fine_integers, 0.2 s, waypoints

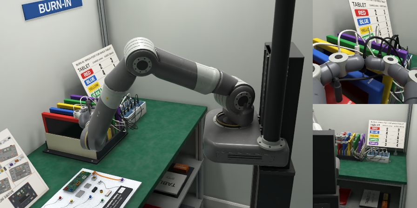R 683 -125 241, 37 -93 4, -93 -37 1, 0, tips 0 -13 158, 30 95 177, 0 10 161, -30 95 176. Base. Camera 108 1139 854, 19 -89 -41, -98 -18 -6
68261,-12548,24128,14529,-9777,14976,0,0,-1316,15835,3034,9466,17651,0,1015,16060,-3034,9474,17639,0,0,0

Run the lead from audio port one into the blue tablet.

68183,-12585,23329,14526,-9668,14916,0,0,383,14618,3034,9461,17656,0,-1670,14148,-3034,9440,17654,12,-9,-1
